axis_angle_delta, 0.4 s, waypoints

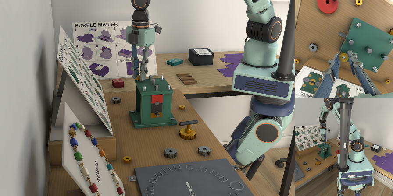R 431 313 177, 1 0 -100, -97 24 -1, 24. Base. Camera -116 1446 633, 37 -83 -41, -91 -42 3

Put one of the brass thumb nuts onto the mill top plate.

position: 0.0 0.1 -0.1; rotation: 0.69 0.18 0.70 0.1; gripper: 3.9
base: -0.1 0.0 0.0
